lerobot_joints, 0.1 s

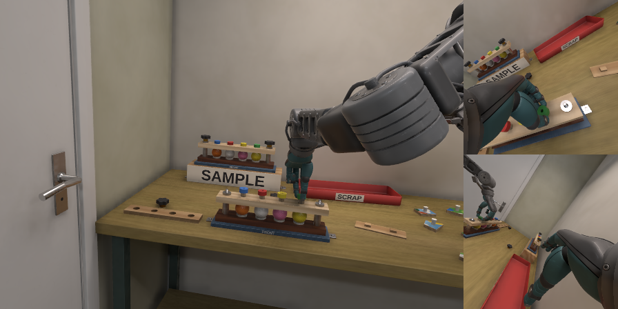R joints -29 2 30 139 72 -74 -54, 355 -261 1097, 38 32 -87, 67 55 50, 96, tips 15 -12 123, 21 106 124, 4 106 125, -13 107 122. L joints 6 61 -34 121 56 -55 -1, 394 232 974, -13 5 -99, -71 69 13, 19, tips 16 -29 125, 24 -63 126, 6 -63 126, -10 -41 66. Torso joints 526. Base. Camera -74 962 1263, 70 -68 -22, -68 -73 6
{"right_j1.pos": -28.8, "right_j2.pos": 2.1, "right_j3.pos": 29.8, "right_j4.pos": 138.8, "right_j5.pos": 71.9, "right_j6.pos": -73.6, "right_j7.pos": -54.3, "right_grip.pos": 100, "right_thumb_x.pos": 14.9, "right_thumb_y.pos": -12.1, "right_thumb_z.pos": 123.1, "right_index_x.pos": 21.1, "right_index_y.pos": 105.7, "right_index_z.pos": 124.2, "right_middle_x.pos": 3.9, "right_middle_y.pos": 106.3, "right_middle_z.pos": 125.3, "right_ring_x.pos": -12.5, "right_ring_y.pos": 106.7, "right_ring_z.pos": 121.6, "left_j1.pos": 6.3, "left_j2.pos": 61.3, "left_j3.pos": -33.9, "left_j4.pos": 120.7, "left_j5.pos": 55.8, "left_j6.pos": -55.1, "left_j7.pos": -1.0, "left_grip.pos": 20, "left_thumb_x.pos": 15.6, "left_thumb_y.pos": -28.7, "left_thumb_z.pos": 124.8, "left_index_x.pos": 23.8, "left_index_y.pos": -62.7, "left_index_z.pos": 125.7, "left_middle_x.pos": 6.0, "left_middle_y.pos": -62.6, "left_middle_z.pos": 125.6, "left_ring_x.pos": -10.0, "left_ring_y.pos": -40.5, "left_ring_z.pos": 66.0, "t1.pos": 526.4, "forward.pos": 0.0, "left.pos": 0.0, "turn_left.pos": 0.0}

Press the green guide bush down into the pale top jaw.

{"right_j1.pos": -28.9, "right_j2.pos": 2.1, "right_j3.pos": 29.8, "right_j4.pos": 138.9, "right_j5.pos": 71.9, "right_j6.pos": -73.6, "right_j7.pos": -54.3, "right_grip.pos": 100, "right_thumb_x.pos": 14.9, "right_thumb_y.pos": -12.0, "right_thumb_z.pos": 123.1, "right_index_x.pos": 21.1, "right_index_y.pos": 105.6, "right_index_z.pos": 124.3, "right_middle_x.pos": 3.9, "right_middle_y.pos": 106.3, "right_middle_z.pos": 125.3, "right_ring_x.pos": -12.6, "right_ring_y.pos": 106.7, "right_ring_z.pos": 121.6, "left_j1.pos": 6.2, "left_j2.pos": 61.4, "left_j3.pos": -33.9, "left_j4.pos": 120.7, "left_j5.pos": 55.7, "left_j6.pos": -55.0, "left_j7.pos": -1.1, "left_grip.pos": 1, "left_thumb_x.pos": 17.1, "left_thumb_y.pos": -49.4, "left_thumb_z.pos": 117.7, "left_index_x.pos": 21.9, "left_index_y.pos": -49.7, "left_index_z.pos": 122.2, "left_middle_x.pos": 6.0, "left_middle_y.pos": -52.4, "left_middle_z.pos": 121.1, "left_ring_x.pos": -10.0, "left_ring_y.pos": -40.5, "left_ring_z.pos": 63.1, "t1.pos": 526.4, "forward.pos": 0.2, "left.pos": 0.1, "turn_left.pos": 0.0}
